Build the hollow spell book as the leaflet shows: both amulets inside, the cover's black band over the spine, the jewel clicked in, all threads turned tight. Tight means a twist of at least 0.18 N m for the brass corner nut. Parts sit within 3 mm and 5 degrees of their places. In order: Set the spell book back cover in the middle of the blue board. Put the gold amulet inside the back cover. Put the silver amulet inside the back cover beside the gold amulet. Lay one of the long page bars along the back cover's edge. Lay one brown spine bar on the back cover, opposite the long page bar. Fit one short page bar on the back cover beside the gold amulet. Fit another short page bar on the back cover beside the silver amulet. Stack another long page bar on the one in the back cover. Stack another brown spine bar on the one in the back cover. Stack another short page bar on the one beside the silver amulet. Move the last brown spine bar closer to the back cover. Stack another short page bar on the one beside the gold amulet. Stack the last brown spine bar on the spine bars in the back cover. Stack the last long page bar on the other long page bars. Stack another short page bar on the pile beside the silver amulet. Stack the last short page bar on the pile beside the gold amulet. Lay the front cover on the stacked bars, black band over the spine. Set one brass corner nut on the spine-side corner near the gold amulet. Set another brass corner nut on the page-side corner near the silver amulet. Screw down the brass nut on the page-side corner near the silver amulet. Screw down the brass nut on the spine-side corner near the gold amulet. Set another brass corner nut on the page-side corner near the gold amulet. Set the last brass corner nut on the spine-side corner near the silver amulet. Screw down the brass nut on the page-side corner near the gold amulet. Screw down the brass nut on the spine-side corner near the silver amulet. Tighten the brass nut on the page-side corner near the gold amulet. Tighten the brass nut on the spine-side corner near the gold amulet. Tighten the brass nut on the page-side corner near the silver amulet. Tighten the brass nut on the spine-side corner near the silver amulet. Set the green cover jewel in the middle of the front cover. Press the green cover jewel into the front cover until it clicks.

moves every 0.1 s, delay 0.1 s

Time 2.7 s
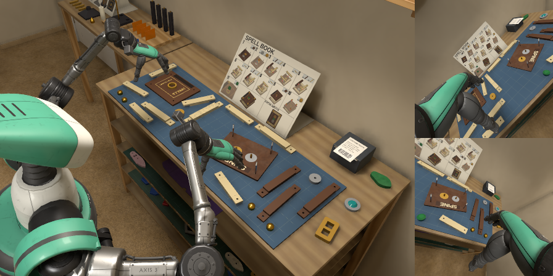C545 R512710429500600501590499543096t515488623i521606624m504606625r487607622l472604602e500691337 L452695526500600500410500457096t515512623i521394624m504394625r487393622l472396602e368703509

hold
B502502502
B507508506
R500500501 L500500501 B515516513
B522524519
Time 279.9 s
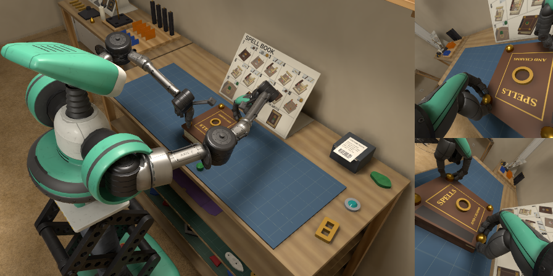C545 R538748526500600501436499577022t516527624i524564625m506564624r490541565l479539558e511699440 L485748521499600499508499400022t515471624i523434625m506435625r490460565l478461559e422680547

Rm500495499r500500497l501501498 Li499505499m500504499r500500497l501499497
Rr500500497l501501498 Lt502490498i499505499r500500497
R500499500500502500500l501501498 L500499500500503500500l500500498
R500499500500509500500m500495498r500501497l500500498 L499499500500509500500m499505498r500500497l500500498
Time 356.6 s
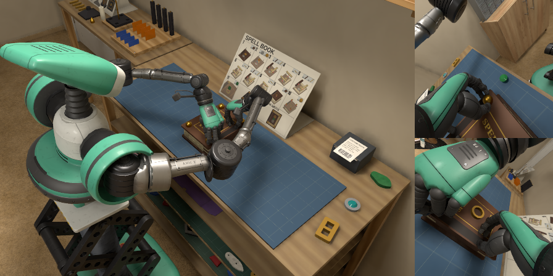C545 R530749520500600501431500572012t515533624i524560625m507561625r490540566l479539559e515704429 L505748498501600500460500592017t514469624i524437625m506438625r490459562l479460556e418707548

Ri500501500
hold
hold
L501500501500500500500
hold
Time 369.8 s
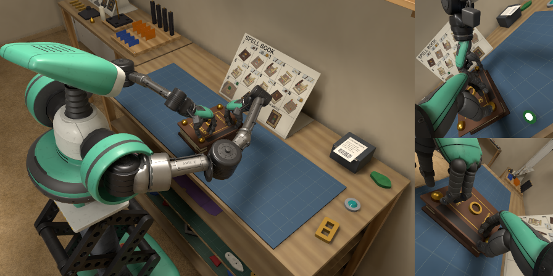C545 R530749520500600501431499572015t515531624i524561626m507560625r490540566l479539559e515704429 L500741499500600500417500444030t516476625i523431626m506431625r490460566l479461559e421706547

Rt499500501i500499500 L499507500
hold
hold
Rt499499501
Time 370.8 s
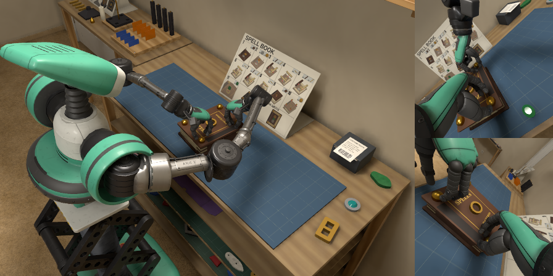C545 R530749520501600501431500572011t514534625i523560625m507560625r490540566l479539559e515704429 L498744499500600500417500445030t516476625i523431626m506431625r490460566l479461559e419707548

L501511501
Rt501497500 L501510501
R501509499 L502508501t499496500i500504500m500503500
Lt499493500i500506500m500505500
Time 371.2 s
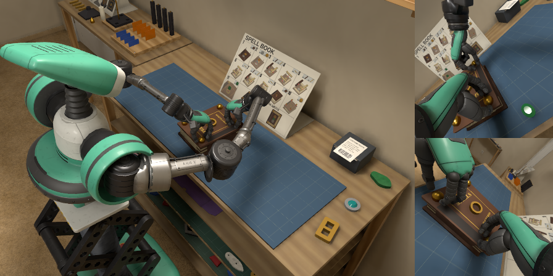C545 R530749520501600501431500572011t514534625i523560625m507560625r490540566l479539559e515704429 L498748499499600500417499444030t516476625i523431626m506431625r490460566l479461559e418709548

R500508499t501496501 Li500506500m500505500
L500501500500501500500t500499500i500507500m500505500
L501501501t500500499i500507500m500505500
R501509499t502496501i501500500 Li500501499m500502500
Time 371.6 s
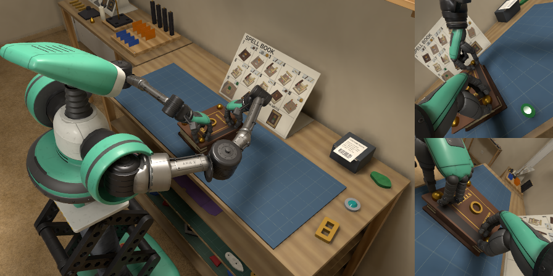C545 R530749520500600501431499572011t514534624i523560625m507560625r490540566l479539559e515704429 L498749499500600500417500445021t515473625i524437626m506436625r490460566l479461559e418709548

Lt501482495i499507497m500505497r500500499l500500499
Lt503469490i498513495m500509495r500500497l500500497
Lt504461484i497518493m500514493l501500497
Li497519493r500500497
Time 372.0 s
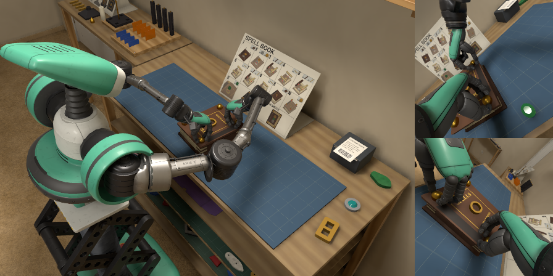C545 R530749520500600501431499572011t515534624i524560625m507560625r490540566l479539559e515704429 L498749499500600500416500445018t515471624i524438626m506438625r490460564l479461558e418709548

Ri500501501 Lm499515493r500500497l501499498
L501499501500501500500l500499498
Rt501496502 L501499501500505500500t505464484i495517493r500500497l500500498
L501499501500510500500r500500497l500500498
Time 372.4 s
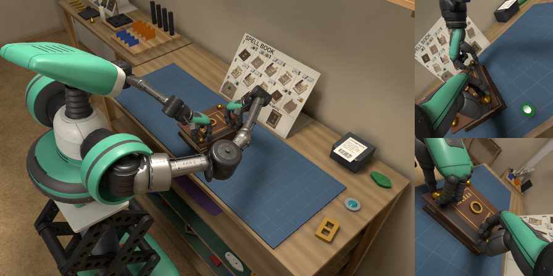C545 R530750520500600501431499572012t515533624i524559625m507560625r490540566l479539559e515704429 L498749499500600500416500446016t514470624i526440625m506438625r491460561l479460555e418709548

L501499501500512500500
Rt501496501 L502499501500512500500r499499498l500499498
Ri499502500 L502499501500512500500
L502499501500512500500
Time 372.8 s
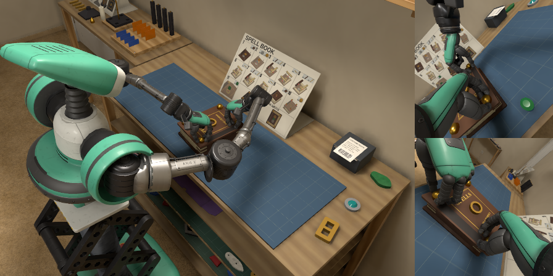C545 R530749520500600501431499572011t515534625i524560626m507560625r490540566l479539559e515704429 L498749499500600500409500458016t516469624i524439626m505438625r491460558l479460553e415709550

L501499501500512500500t504465484i496519492r500499499l500499499
L501499501500512500500
L501499501500513500500
Ri501500500 L501499501499513500500t502465484r500498499e493495505
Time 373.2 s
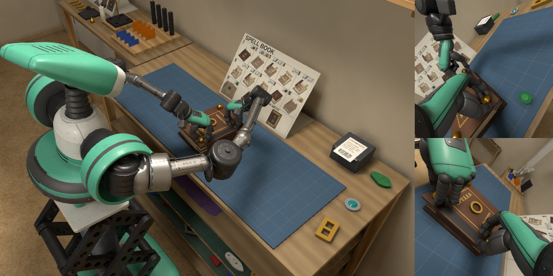C545 R530750520500600501431499572012t515534625i523561626m507560625r490540566l479539559e515704429 L498749499500600501403500476016t517469624i524439626m505439625r490459557l478459551e412709552

Rt500496500 L501499500499512500500
Ri501499500 L501499500500512500500
L501499501500512500500
L501498501500512501500
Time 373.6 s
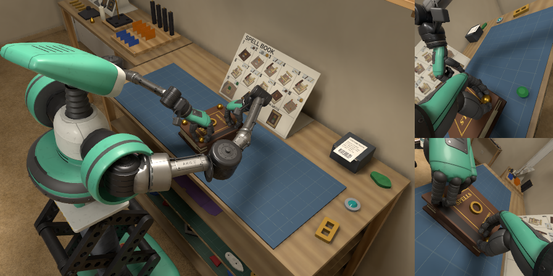C545 R530750520500600501431499572013t515532624i524561625m507560625r490540566l479539559e515704429 L498749499500600500400500495016t516469624i524439626m505439625r490457556l478459551e409707554

L501498501500512501500
L502499501500512500500
Rt500498501 L501499501500512500500
L501498501500512500500
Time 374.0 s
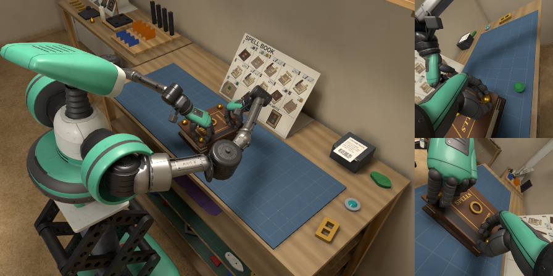C545 R530750520500600501431499572013t515532624i524560625m507560625r490540566l479539559e515704429 L498749499500600501401500513016t516470624i524439626m505439625r490457556l478459551e407707555

Rt499499501 L501499501500512500500t501466485
R500509498 L501499500500512500500
L501498500500512501500
L501498501500512501500
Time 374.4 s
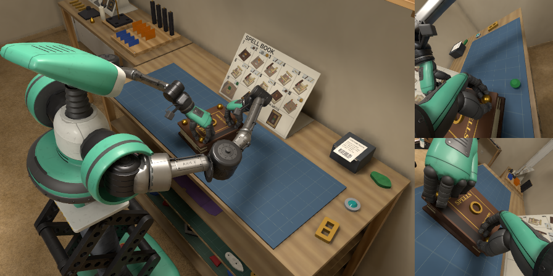C545 R530750520500600501431499572013t515533624i524560626m507560625r490540566l479539559e515704429 L498749499500600501405500530016t516469624i524439626m505439625r490457556l478459551e405707555

Rt500499501 L501499501500512500500
Ri499500500 L501499500500512500500
L501499501500512500500
L501499500500512500500
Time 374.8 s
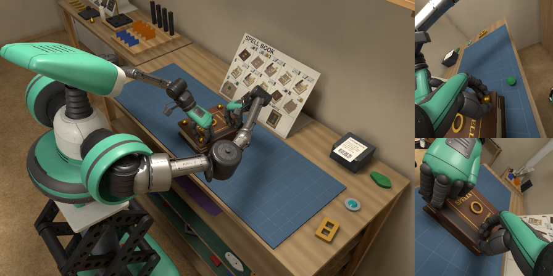C545 R530750520500600501431499572012t515533625i524560626m507560625r490540566l479539559e515704429 L498749499500600501411500545016t516469624i524439626m505439625r490457556l478459551e406707555

Rt500498500 L501499500500512501500e503497499
Ri501500500 L501498501500512501500
L501499501500512500500
L501499500500512500500t500466485
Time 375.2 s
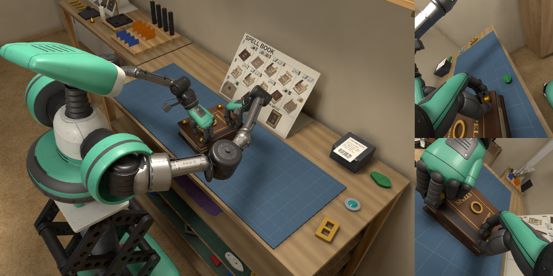C545 R530750520500600501431500572012t515533624i523560625m507560625r490540566l479539559e515704429 L498749499500600501421500562016t516469624i524439626m505438625r490457556l478459551e406706555

Rt500498500 L501499501500512500500
L501499501500512501500
L501498501500512501500
Rt501499501i500501500 L502499500500512500500
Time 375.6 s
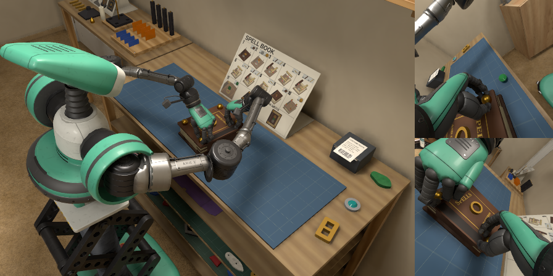C545 R530750520500600501431499572012t515533624i524559625m507560625r490540566l479539559e515704429 L498749499501600501434500575016t515469624i524439626m505438625r490457556l478459551e408707554

L501499500500512500500
L501498501500512500500
L501499501500512501500
R500508499 L501499501500512500500
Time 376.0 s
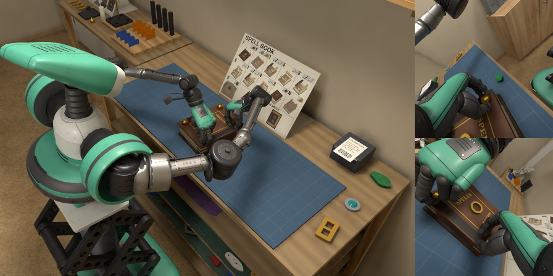C545 R530750520500600501431499572012t515533624i524560625m507560625r490540566l479539559e515704429 L498749499501600500448500586016t514469624i524439626m505438625r490457556l478459551e411708552

L501498500501512500500
L501498500501511500500
L501499500500507501500
hold
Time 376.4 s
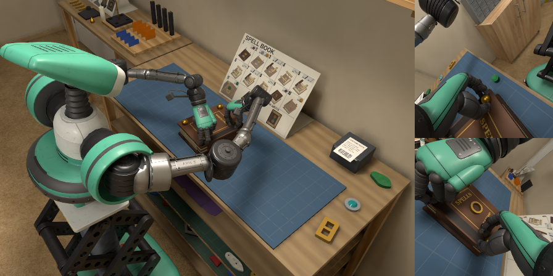C545 R530750520500600501431500572012t515534624i524560625m507560625r490540566l479539559e515704429 L498749499501600500464500593016t514469624i524439626m505438625r490457556l478459551e414709550

L501498501
hold
hold
hold
Lt502471488i497517493m501514493
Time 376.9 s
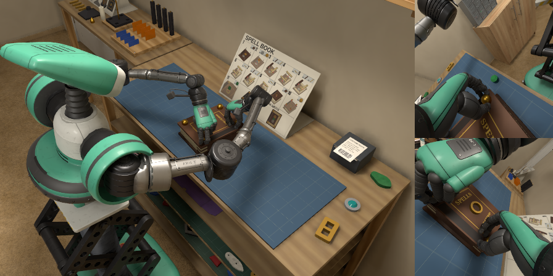C545 R530750520500600501431500572012t515534624i524560625m507560625r490540566l479539559e515704429 L498749499500600500466500594016t514469624i524439626m505438625r490457556l478459551e415709550

Rt502497501 L501499500501499500500t501487497i499507498m501506498
L501499500500498500500t500501500i500499500m499500500
L501499501500498500500m499499500
L501499501500498500500t500501500i499498500m499498500
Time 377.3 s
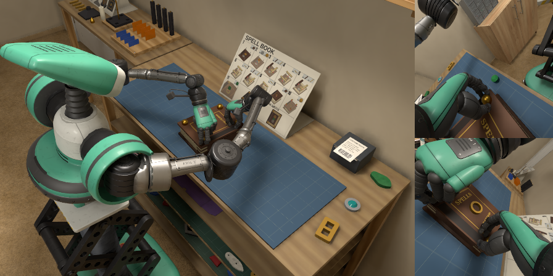C545 R530750520500600501431500572012t515534624i524560625m507560625r490540566l479539559e515704429 L498749499501600500464500593019t514471625i525438626m505437626r490457556l478459551e414709550

L501500501500497500500t500499500i499501500m500500499e498496503
L500499500500492500500t500501499i499499499m500498499
L500498499500484500500t500504499i499495499m500495500r500501502l500501502
L501499500500469500500t501504499m501495500r500502506l500501503
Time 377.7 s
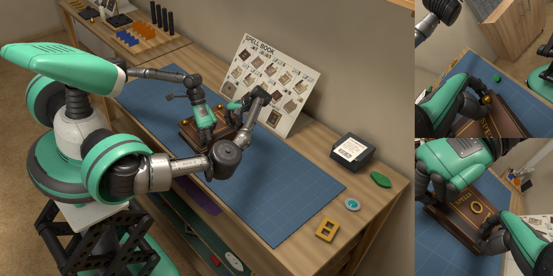C545 R530750520500600501431500572012t515534624i524560625m507560625r490540566l479539559e515704429 L498749499501600500459500591022t514472625i524436626m505435625r490457556l478459551e413708551

L501500501500456500500t501502500i500497500m501498500r500501504l501503504
L500500500500451500500t501500500m501501500r500501502l501501505
L500500499500451500500i500501500r500502504
L500501500500451500500t500499500l500500503
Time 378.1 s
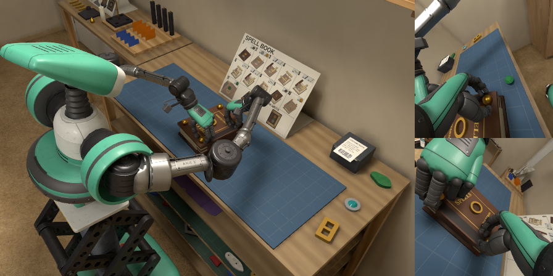C545 R530750520501600501431500572012t515533624i524560625m507560625r490540566l479539559e515704429 L498748499500600501416499554029t515476624i524431625m506431625r490459561l479461556e406705555

L501500500500449500500
L502500500500448500500r500500502l500500502e523502488
L502500500500450499500
L501501500501461500500r500499501
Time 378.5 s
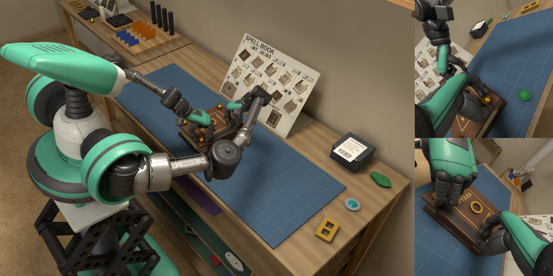C545 R530750520500600501431500572012t515533624i524560625m507560625r490540566l479539559e515704429 L498748499500600500403500475027t515475624i523432625m506432625r490461565l479461559e411706553

L500502500501474501500i500501500m500502500r500499501
L501502501501487501500t500496500i500504500m500505500
R500509499 L501501501
Li500504500m500505500
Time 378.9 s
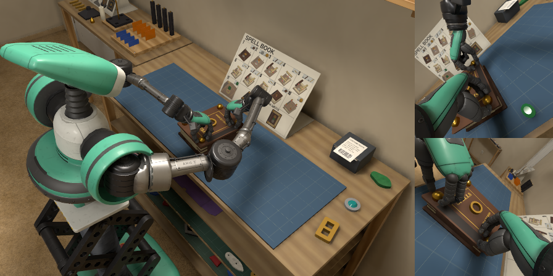C545 R530750520500600501431500572012t515534624i524560625m507560625r490540566l479539559e515704429 L498749499500600501417500445023t515473624i523434625m506435625r490460566l479461560e419707548

R500508499 Lt500502500i500504500m501500500
Lt501497500i500502500m500502499
L500501500500501500500t502483495i499507497m500508496r500500498l500500498
Rt501497500 Lt503475492i498511496m499512495r500500497l501500497
Lt502477492
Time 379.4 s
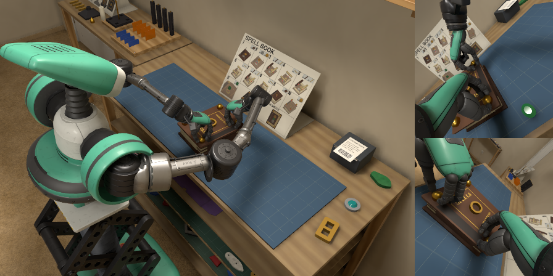C545 R530750520500600501431500572012t515533624i524560625m507560625r490540566l479539559e515704429 L498749499500600501416500445018t515470624i524437625m506437625r490460565l478461559e419707548

Lt502477492i498512496m499512495r500500497l501499497
Rt500497501 Lt501485495i499509497m500509497r500500497
R500509499 Lt501490497i499506498m500506498l500500498
L501502501499504501500t500496499i499503499m501503499r499499498l500500498
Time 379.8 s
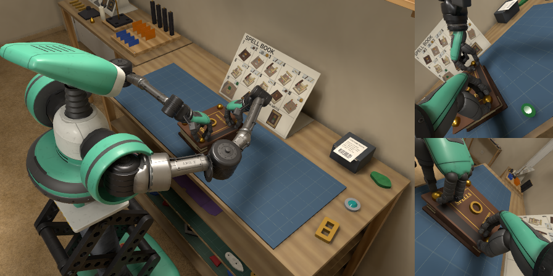C545 R530750520500600501431499572012t515533624i524560625m507560625r490540566l479539559e515704429 L498748499500600501416501446015t515468623i524438625m505439625r490460561l479460555e419707548

L501502501499509501500t500497499m501502499r499499500l500500499
Ri500501501 L501502500500512500500i500502499l500500501e491496507
Rt500498501 L500502500500513500500
L500502500500513500500i500502500r500500502l500500502
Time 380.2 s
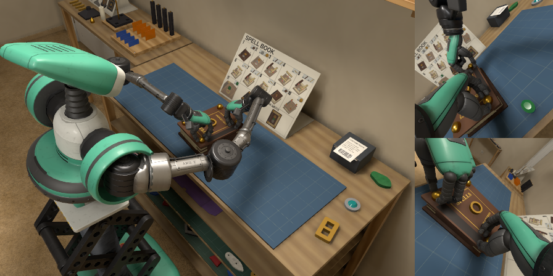C545 R530750520500600501431499572012t515533624i524560625m507560625r490540566l479539559e515704429 L498748499500600501410500457017t515470624i524438624m506438625r490459561l479460555e417707549

L501502500500513500500
L501502500500512500500
L500502500500512501500
Rt501499501 L500502500499513501500
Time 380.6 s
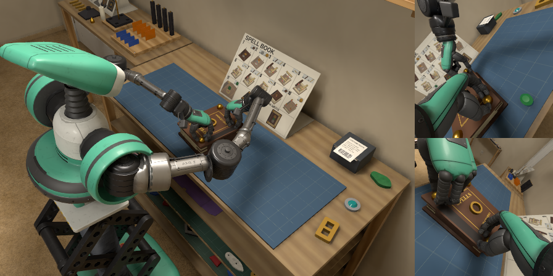C545 R530750520500600501431499572012t515533624i523559625m507560625r490540566l479539559e515704429 L498748499500600502404501473017t515470623i524438625m506438625r490459562l478460556e413706552

Ri501502500 L501502500499513500500
L501502500500512500500
L500502500500512500500
R501509499 L500502500500513500500
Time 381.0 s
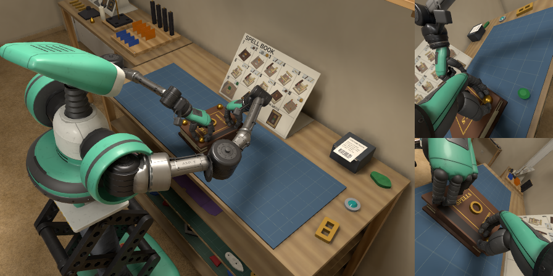C545 R530750520500600501431500572012t515534625i524561625m507560625r490540566l479539559e515704429 L498748499500600502400500491017t515470623i524438625m506438624r490459563l478460556e410706553

Ri499499500 L501502500499513500500
L501502500499512501500
L500502500500512501500
Rt500497500 L500502501500513500500e496496503
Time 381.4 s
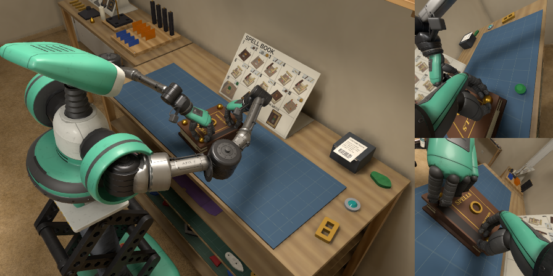C545 R530750520500600501431500572012t515534625i523561626m507560625r490540566l479539559e515704429 L498748499500600501400500509017t515470623i524438625m506438624r490459563l478460556e408705555

L500502501500513500500
L500502501500513500500
L501502500500512501500
L501502500499512501500t498496499m500502500
